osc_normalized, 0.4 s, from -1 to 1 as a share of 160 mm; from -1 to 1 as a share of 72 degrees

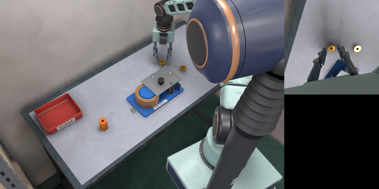R 617 -135 42, 0 -1 -100, -55 -84 1, 44. Base. Camera -235 428 997, 56 -30 -77, -47 -88 0

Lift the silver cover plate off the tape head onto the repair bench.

[-0.151, 0.096, 0.500, -0.001, -0.004, -0.064, 0.36, 0.000, 0.000, 0.000]
